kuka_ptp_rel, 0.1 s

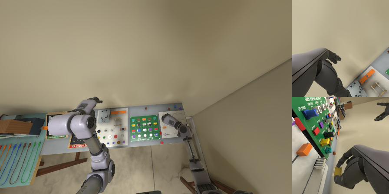R joints -17 8 100 64 -40 -117, 421 -201 81, 71 -2 -70, 22 95 20, 11, tips 14 29 124, 22 64 125, 5 45 63, -12 43 55, -28 40 51. L joints 8 -1 139 2 -106 -9, 427 265 373, 7 6 -100, -99 15 -6, 96, tips 15 12 123, 26 -105 124, 5 -106 125, -16 -106 122, -40 -102 103. Torso joints 738. Base. Head -6 64. Camera 221 -6 930, 43 -4 -90, -10 -100 0

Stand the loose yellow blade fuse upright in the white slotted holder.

R: PTP_REL {A1 1.10, A2 -0.06, A3 -2.78, A4 4.53, A5 0.86, A6 -8.04}
R: GRIP(0.0)
L: PTP_REL {A1 -0.05, A2 0.02, A3 0.04, A4 0.02, A5 -0.01, A6 0.01}
